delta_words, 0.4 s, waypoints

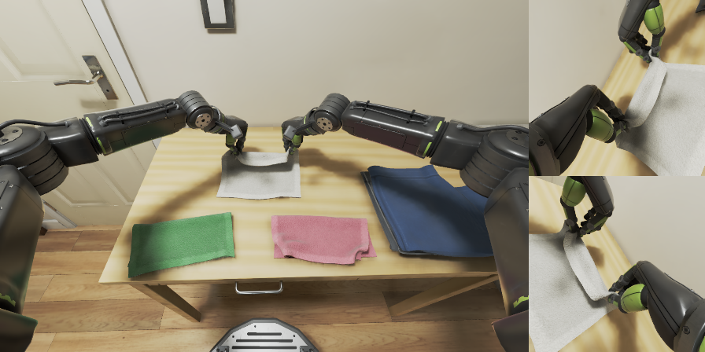R 82 462 516, -1 100 6, -53 -6 84, 0, tips 16 37 125, 22 52 126, 2 49 126, -13 47 122, -28 49 109. L -82 461 517, 0 100 6, -58 5 -81, 0, tips 16 -32 123, 21 -47 124, 6 -47 126, -13 -47 121, -28 -49 109. Base. Head 0 49. Camera 1346, 0 75 66, 100 0 0

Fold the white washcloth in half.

R left 2 down 2 near 35 tipnear 2t503538480i496476488m503490494l500500500 L left 4 down 4 near 34 tipnear 3 cw 1t504468485i497519491m499511494r500500500l500500500 B500500500 E500500
